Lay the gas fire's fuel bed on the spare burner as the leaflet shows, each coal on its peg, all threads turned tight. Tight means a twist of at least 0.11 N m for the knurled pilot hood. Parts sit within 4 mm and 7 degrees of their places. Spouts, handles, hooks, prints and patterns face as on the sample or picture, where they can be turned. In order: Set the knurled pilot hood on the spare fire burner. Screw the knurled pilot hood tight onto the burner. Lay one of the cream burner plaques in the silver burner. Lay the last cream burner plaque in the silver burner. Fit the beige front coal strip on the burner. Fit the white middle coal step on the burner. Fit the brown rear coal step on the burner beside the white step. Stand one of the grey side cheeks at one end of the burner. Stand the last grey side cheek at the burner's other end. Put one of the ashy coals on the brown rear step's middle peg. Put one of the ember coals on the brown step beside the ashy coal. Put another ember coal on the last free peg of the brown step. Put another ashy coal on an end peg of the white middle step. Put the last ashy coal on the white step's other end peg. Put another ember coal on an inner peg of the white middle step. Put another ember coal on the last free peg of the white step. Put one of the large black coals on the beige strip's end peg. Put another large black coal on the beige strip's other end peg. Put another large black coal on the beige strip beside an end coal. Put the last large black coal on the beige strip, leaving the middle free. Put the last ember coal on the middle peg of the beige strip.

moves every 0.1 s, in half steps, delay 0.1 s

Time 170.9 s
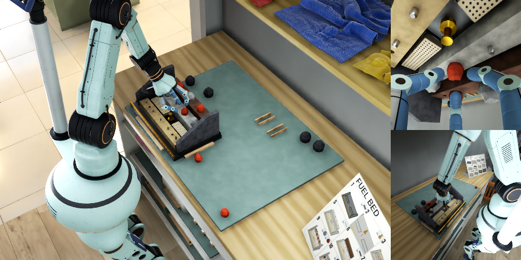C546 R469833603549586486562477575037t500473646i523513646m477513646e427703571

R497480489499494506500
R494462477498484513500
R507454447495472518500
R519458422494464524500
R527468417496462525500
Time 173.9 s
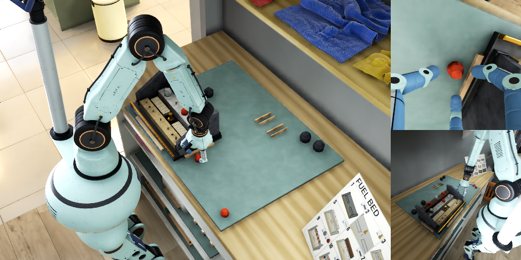C546 R487846550493598519468480593051t500466646i529516646m471517646e456704536

R499534506t500504500i496498500
R500524504t500504500i496498500m504498500
R498514504t500504500i496498500m503498500
R499510502t500504500i496498500m503498500
R499506502t500504500i496498500m503498500
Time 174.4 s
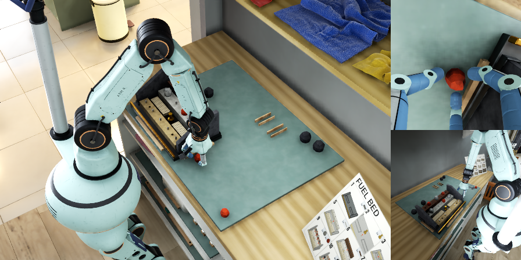C546 R486853552493598519468480593038t500473646i523513646m477514646e462709538

Rt500504500i496498500m503498500
R500500500t500504500i496498500m503498500
Rt500504500i496498500m504498500
R500502500t500504500i496498500m504498500
Rt500499500i499500500m500499500
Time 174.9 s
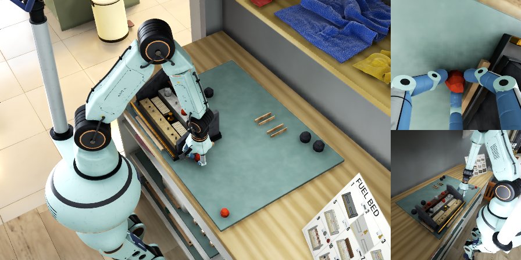C546 R486853552493598519468480593028t500479646i519511647m480512647e462709538

Rt500502499i496497498m504497498
R500498500t500506497i492495496m508495496
R500478500t500509497i489493495m511494495
R500454500t500508497i489495495
R498430499i490495495
R498410499
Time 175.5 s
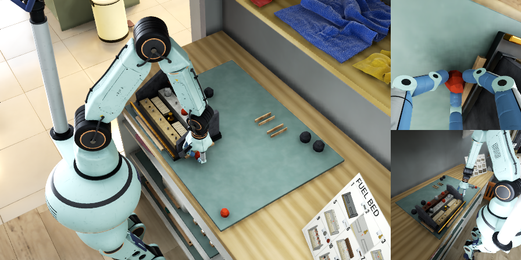C546 R486848552493598519468480593025t500480646i517510646m481511646e458706537

R500400500
R498398504
R491414522497510501500
R484436545497522501500
R476464573497536501500
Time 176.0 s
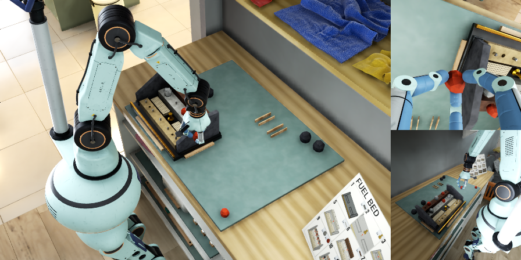C546 R485823554494598518471481594025t500480646i517510646m481511646e435693534

R471488593497546501500
R466502602497554501500
R465506599497556501500
R466508597500558500500
R468510598501560498500
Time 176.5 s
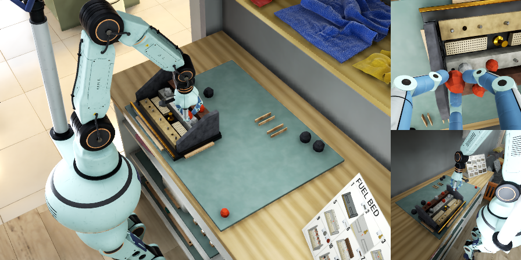C546 R477819577501599515513485598025t500480646i517510646m481511646e426692539

R467510600503562499500
R465512599503560499500
R466520597504558497500
R469532592505554498500
R473544574505546498500
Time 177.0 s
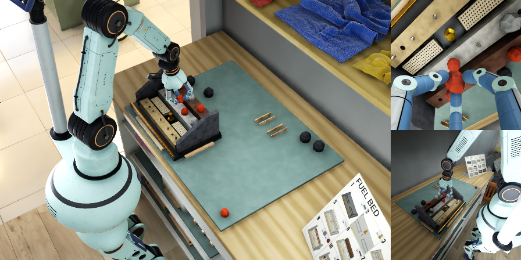C546 R468822604512599511563484576025t500480646i517510646m481511646e427694551

R482550554505536498500
R488548532504526500500
R493542514504518500500
R497524505
R500506500500502500500i490496496
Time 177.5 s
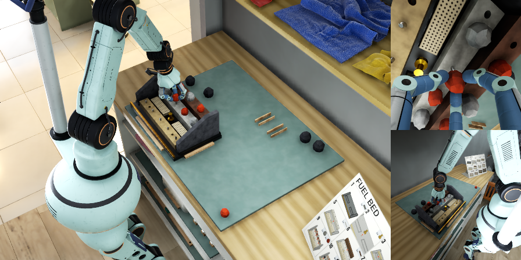C546 R464834616516598510583481553025t500480646i517510646m481511646e431701565

hold
hold
R500506500500500496500
R497510501500500491500
R497512501499500493500
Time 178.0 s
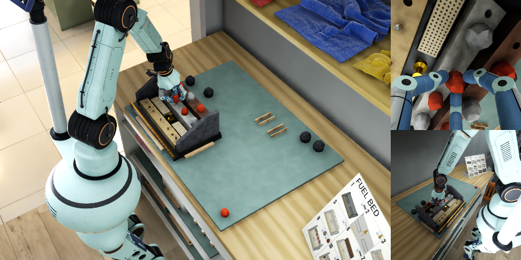C546 R464835616518598510583480552025t500480646i517510646m481511646e431702566

R499514502
R500516500
R500516500
hold
hold
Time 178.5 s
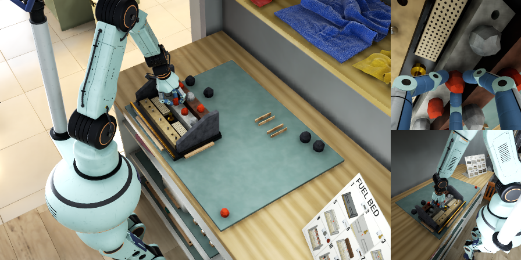C546 R464839617521597509583478552025t500480646i517510646m481511646e432704570

hold
Rt500505498i493496497m508496497
R500498500t500502499i498499499m503499499
R500496500t500499500i501501500m499501500
R500492500t500497500i503502500m497501500
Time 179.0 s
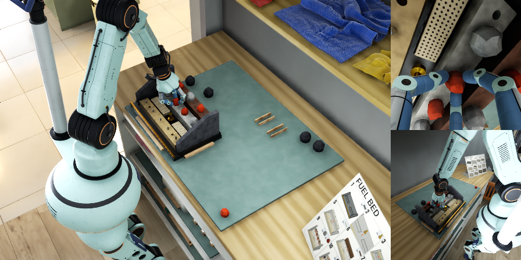C546 R464839617521597509582477552025t500480646i517510646m481511646e432704570

R498484499t500495500i504502500m496502500
R495478497t500492500i507504500m494503500
R493474496i506503500m496502500
R495474497
R496484498
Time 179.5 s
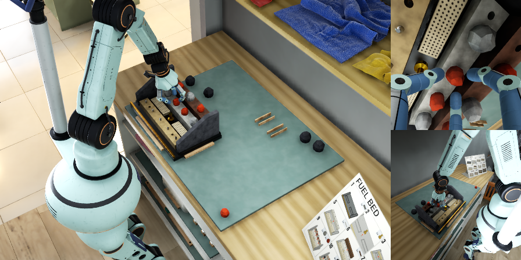C546 R463835616521597510582477552040t500472646i523514646m475514646e430701566

R498494499
hold
hold
R495478497500502500500t500489500i510505500m490506500
R493454501501504503500
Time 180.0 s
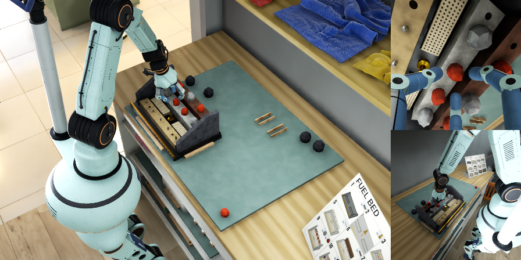C546 R462832616521597509583478552043t500470646i525515646m475514646e429700564

R502442523501514507500
R515446550503524511500
R526460567503528515500m499501500
R532476573503530515500
R532486570502530514500
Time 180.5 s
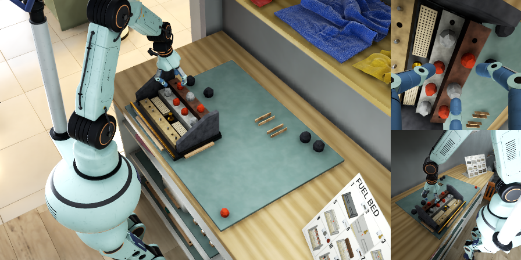C546 R465819627513599508593485535064t500460646i535520646m465520646e428698562

R532490566502532514500
R532492566502532514500
R533492568502530514500
R533496571502532514500
R533502571500532513500
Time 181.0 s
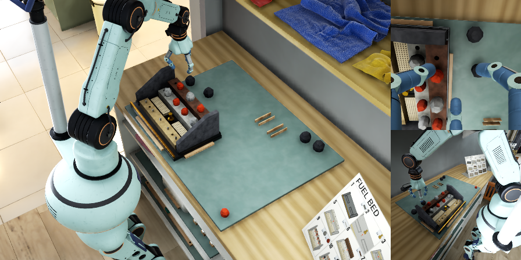C546 R473816646501600507600498505065t500460646i535520646m465520646e436708574

R534516574499530515500
R529534571500528513500
R516564548501518507500
R501586521501506503500
R494586508500502500500
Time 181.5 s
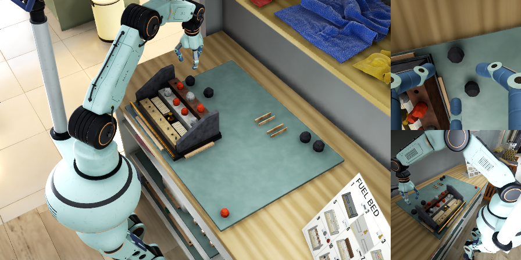C546 R480827662492599506598509482065t500460646i535520646m465520646e445726589

R493574505
R494560504
R496546503
R499524502
hold
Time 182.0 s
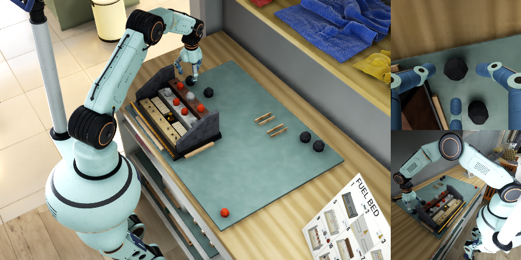C546 R478844663492600506598509481065t500460646i535520646m465520646e447735595

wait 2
R500500500
R500506500t500504500i496498500m504498500
R500514500
R497524501m504498500
R497532501t500504500i496498500m504497500
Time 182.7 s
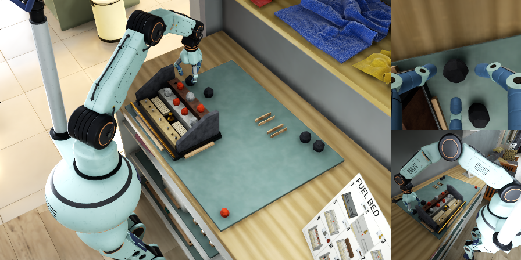C546 R478846663492600506598509482060t500462646i533519646m467519646e448736595

R497534501i496498500m504497500
R498530504t500504500i496498500m504497500
R498522504t500504500i496498500m504498500
Ri496498500m504498500
R500504500t500504500i496498500m504498500
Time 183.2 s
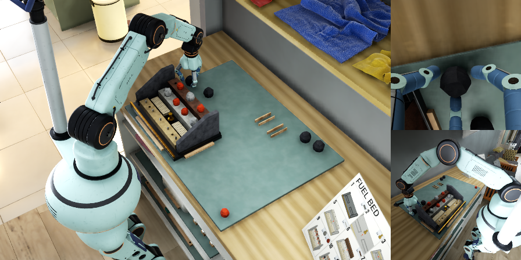C546 R478853664492600506598509482048t500467646i528516646m473516646e448741598

Ri496498500m504498500
Rt500503500i496498500m504498500
Rt500499501i500499500m501500500
Rt500503499i496497498m505497498
Rt500506498i492495496m509495496
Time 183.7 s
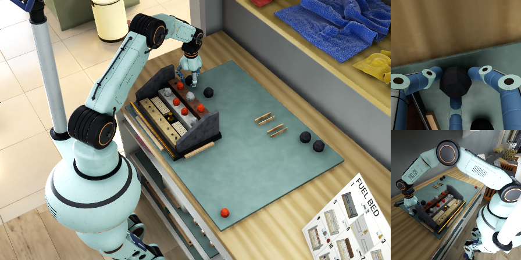C546 R478854664492600506598509482041t500470647i525514647m476514647e448741598

R501490498t500509497i489495496m511494495
R501468498
R500442500m509495497
R498420499
R498406499i490494496
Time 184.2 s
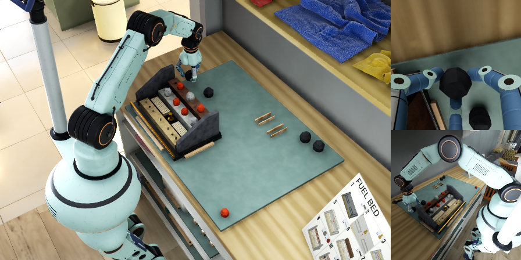C546 R478845664492600506598509482037t500472646i523514646m478513646e447737596

R500400500
R500396500
R500398500
R487414486
R460444464
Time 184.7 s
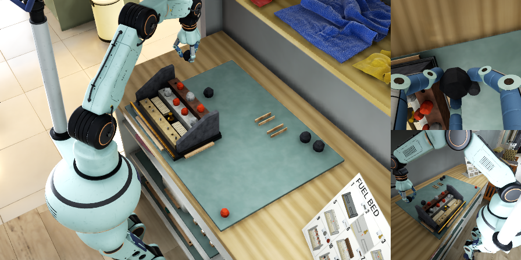C546 R477817664492600506598509482037t500472646i523513646m478513646e443725589

R438470446
R429492437500502500500
R426504433
R426510433499502502500
R425510432499502502500
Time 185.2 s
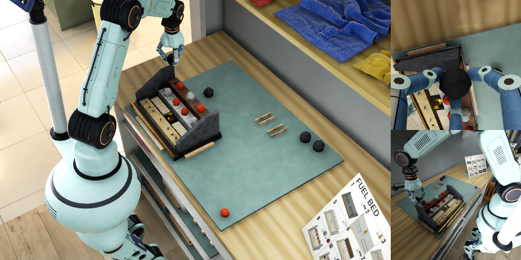C546 R460813648493600507598508481037t500472646i523513646m478513646e433708576

R425510432499502502500
R425516432499502502500
R428524434
R434538440499502502500
R445556449
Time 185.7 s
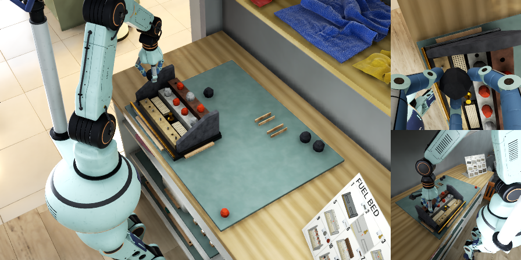C546 R439818629492599507597509479037t500472646i523513646m478513646e424698563

R462570465498502499500
R481572484
R495564497
R500552500
R500532500i491494497
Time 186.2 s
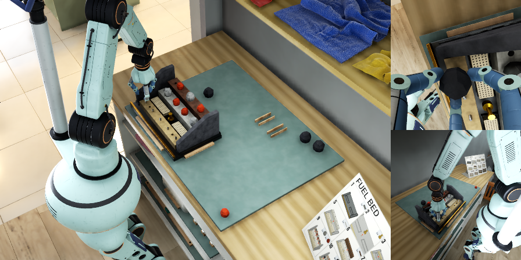C546 R432835623493600506597508478037t500472646i523513646m478513646e424701569

hold
R500502500
hold
hold
R501504498510500503500
R502510496518500505500
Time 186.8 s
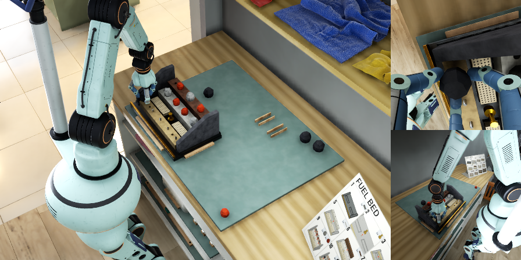C546 R432838623493600506597508477037t500472646i523513646m478513646e425703572

R503514495513500502500
R502516496
R502516501
R499516502
hold
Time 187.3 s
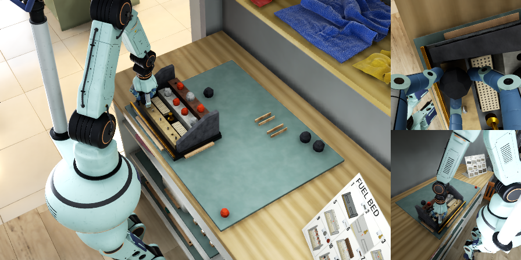C546 R433842622491599514597512478037t500472646i523513646m478513646e427704573

R500502500
hold
hold
Rt500505498i493495497m506496498
R500498500t500502499i498498499m502499499
R500496500t500499500i501501500m499501500
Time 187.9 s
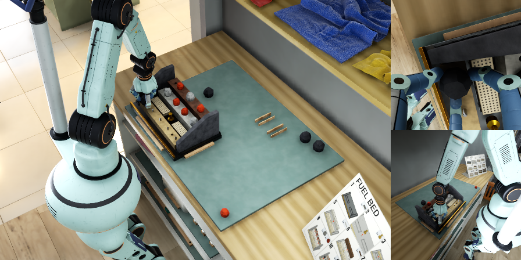C546 R433843622491599515597512478038t500472646i523513646m478513646e427704573

R501490498t500497500i503502500m497502500
R503468495t500495500i504503500m496502500
R505442491t500488500i511507500m488507500
R507418486i509506500m490506500
R510406485t500494500i507504500
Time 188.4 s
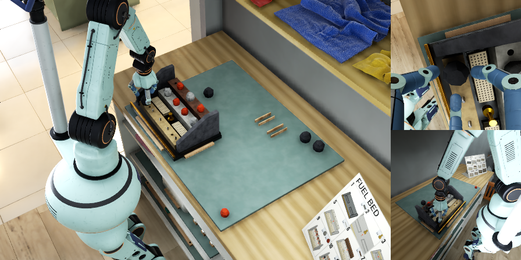C546 R434834621491598515597512478055t500463646i530518647m470517646e425700567

R525414495497504501500m497502500
R546436508496506500500
R571472527491510500500
R590504544487514500500
R596522549484518501500
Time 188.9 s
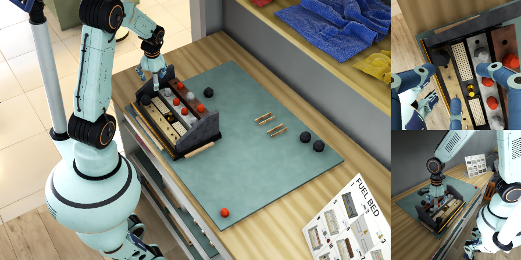C546 R446817623492599511595511472064t500460646i535520646m465520646e424695556

R594524548485520499500
R594524546484520496500
R595526546482520495500
R596528549484522496500
R594528548484522496500
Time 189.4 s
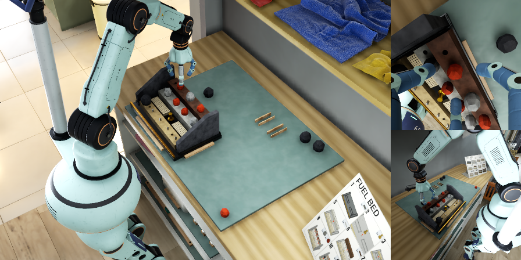C546 R472824636493600496588504453064t500460646i535520646m465520646e438710575

R592534545485520495500
R587544540486518493500
R570554531488516494500
R551560519491512495500
R529556508495508497500
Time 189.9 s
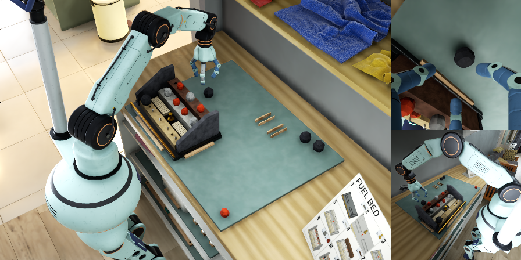C546 R495836646495598483579494439064t500460646i535520646m465520646e452735591

R513546500497506496500
R504526500
R500510500
R498500499498500499500
hold
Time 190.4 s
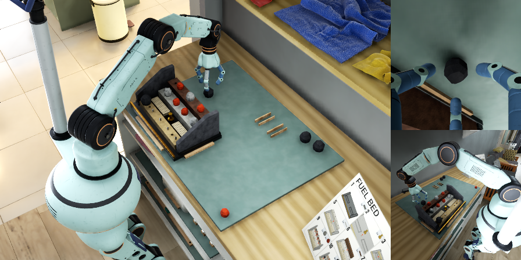C546 R498844646496598481576491436064t500460646i535520646m465520646e456744594

R500500500500500500500
R500502500t500504500i496498500m504498500
R499510497
R498520495i496498500
R499528493t500504500i496498500m504498500
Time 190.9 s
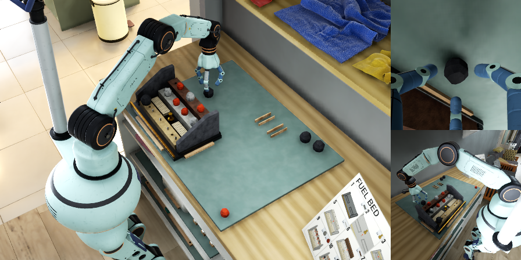C546 R498845646496598480576490436058t500463646i532519646m468518646e456744594

R499532493t500504500i496498500
R498532495i496497500m503498500
R498528495t500504500i496497500m503498500
R499518497i496497500m503498500
Rt500504500i496498500m503498500
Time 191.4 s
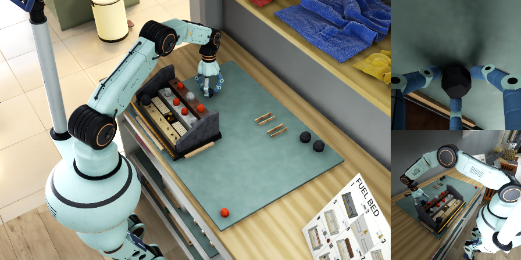C546 R497853644496598480576490436047t500468646i527515646m472516646e457747595

R500502500t500504500i496498500m503498500
Ri496498500m503498501
Rt500499501i499500500m500500501
Rt500502499i495497498m504498498
Rt500506498i491494496m509495496
R500496500t500509497i489493495m511494495
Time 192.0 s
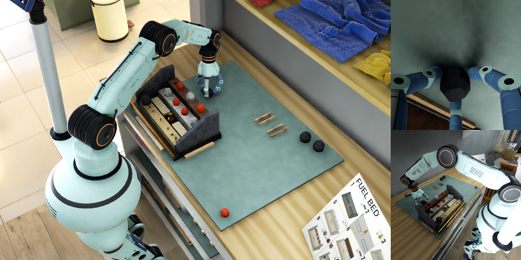C546 R497854644496598480576490436042t500470647i524514647m474515647e457747595

R500478500
R500454500m509495497
R500426500
R500406500
R498396499
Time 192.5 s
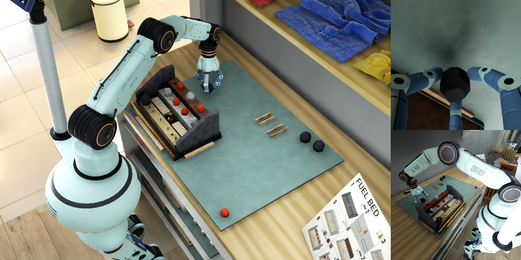C546 R497844644496598480576490436039t500471646i523513646m476514646e456742593

R498398495
R489416474
R479436449
R467464425500502500500
R461488410
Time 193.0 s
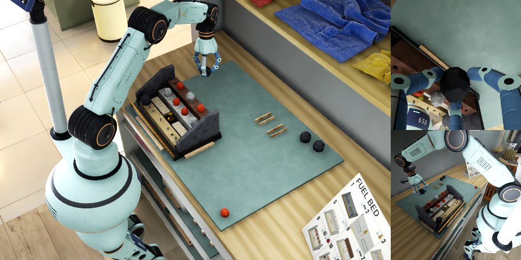C546 R495820638496598481576490436039t500471646i523513646m476514646e450726585

R458502402
R458506402497502501500
R455508403
R457508404499502502500
R458508402
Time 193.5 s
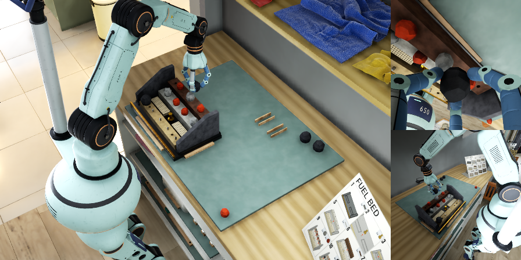C546 R484820613496598481575490435039t500471646i523513646m476514646e442708569

R458508402500502500500
R457508404
R457512404497502501500
R460524408
R464536417499502502500
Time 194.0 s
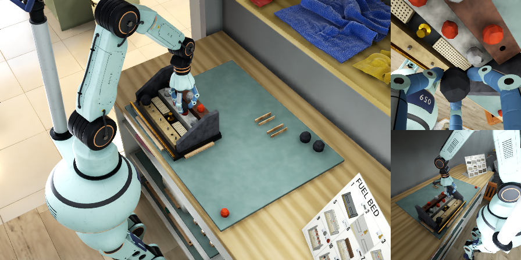C546 R472822586496598481574490433039t500471646i523513646m476514646e434697554

R472548436
R481556459
R490554479
R499544493
R501522498t500508497i491495497m509494497
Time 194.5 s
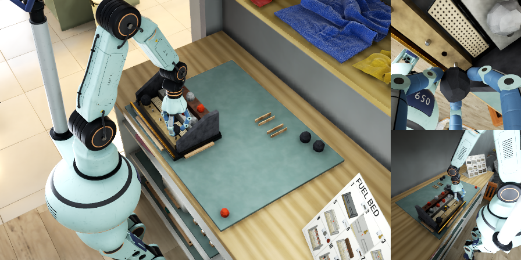C546 R465835571495598481573491433039t500471646i523513646m476514646e437698553

R500506500
hold
hold
R500504500503502499500
R500508500504502500500
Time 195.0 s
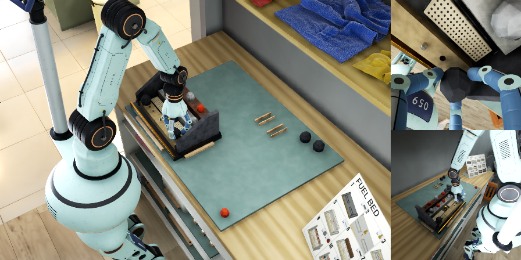C546 R465838570495598481574491433039t500472646i524513646m476514646e439700555

R500512500
R500516500
R502516501
R502516501
R500510500
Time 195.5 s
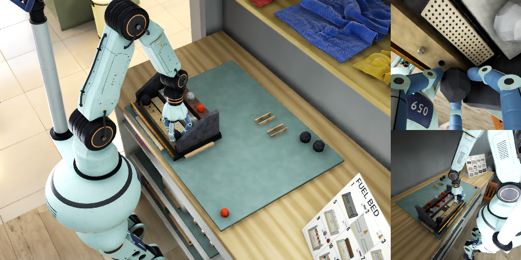C546 R465842570494598483573492432039t500472646i524513646m476514646e441701556

hold
hold
R500500500t500504499i495497499m505497499
R500498500t500499500i499500500m500500501
R500496500t500498500i502501500m498501500
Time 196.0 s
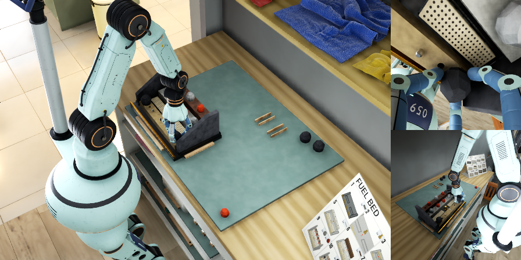C546 R465843570494598483573492432040t500472646i524514646m476514646e442702557

R501490503t500496500i503502500m497502500
R502468505t500490500i510506500m491505499
R502442510t500490500i510506500m491506500
R503418515
R504402518
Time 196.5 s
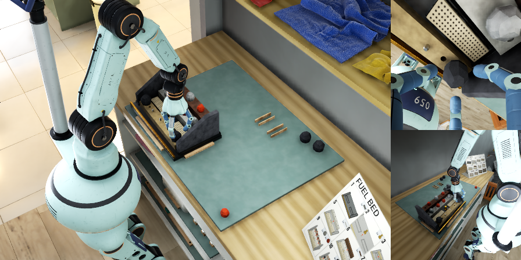C546 R465833572495598483573492432060t500461646i533519647m467519646e437698553

R506394519
R513400518
R542430510502502501500
R577464503504502497500
R600490497505504494500
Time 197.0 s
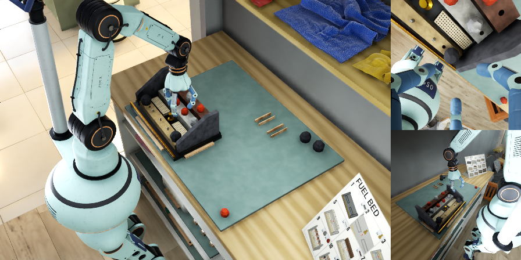C546 R472810576495599484572493431065t500460646i535521647m465520646e425692542

R605508493505504494500
R607516492506504492500
R609518493507504490500
R609518493509506491500
R607518492509506491500
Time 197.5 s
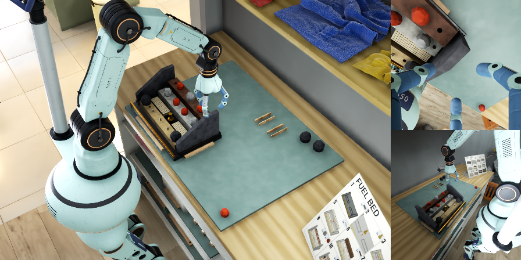C546 R501812575500600491569493428065t500460646i535521647m465520646e438697546

R607518492510506489500
R607518492510506489500
R608518490510506489500
R608518490510504489500
R607518492510504489500
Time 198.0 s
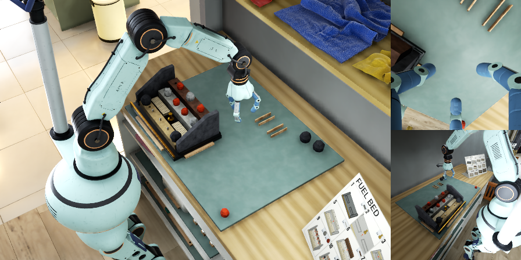C546 R531817573507600500564495424065t500460646i535521647m465520646e455706547

R609520493510506489500
R607520492510506489500
R606520494510506489500
R606522494510506489500
R606526494511504492500
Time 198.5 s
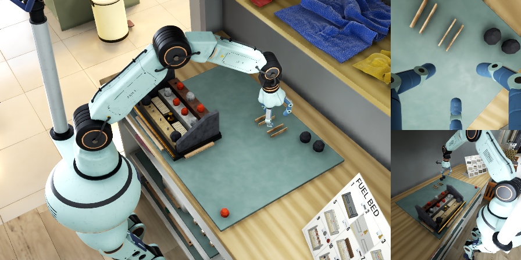C546 R560822571515598508560497420065t500460646i535521647m465520646e472721546

R601538495511504492500
R592552500508504493500
R572564505506504492500
R552570508505504494500
R531560509505502496500
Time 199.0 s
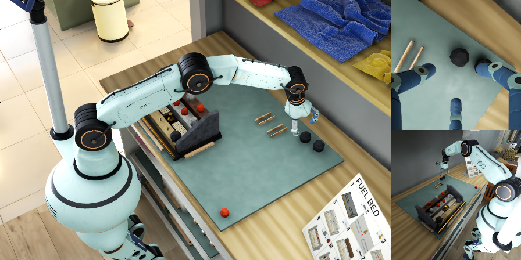C546 R584834571521597515557500418065t500460646i535521647m465520646e488746545

R516548508
R506526505
R501510503
hold
hold
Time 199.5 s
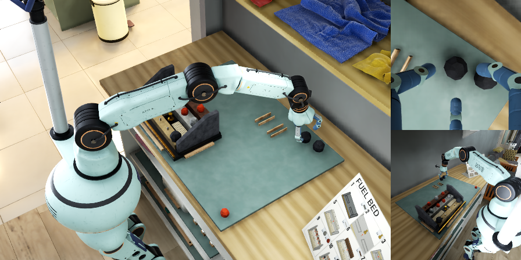C546 R587843572522596516557501418065t500460646i535521647m465520646e492756545

R504512502t500504500i496497500m504498500
R505522503
R506532505m504498500
R508534506t500504500i496498500m504497500
R510536507t500504500i496498500m504497500
